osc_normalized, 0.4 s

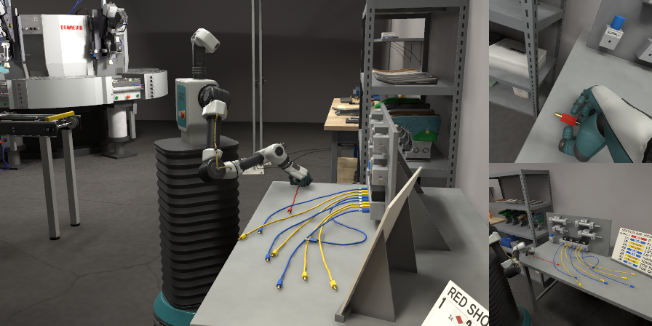R 375 -317 -4, 24 28 -93, 76 -65 0, 12, tips 18 28 106, 17 67 107, 6 43 74, -10 41 66, -21 39 60. Base. Camera -817 -2355 651, 39 89 -22, 91 -41 -1

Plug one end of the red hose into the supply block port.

[-0.001, -0.001, 0.005, 0.000, 0.000, 0.000, 0.93, 0.004, 0.022, -0.002, 0.008, -0.039, -0.002, 0.000, 0.000, 0.000, 0.000, 0.000, 0.000, 0.000, 0.000, 0.000, 0.000, 0.000, 0.000]
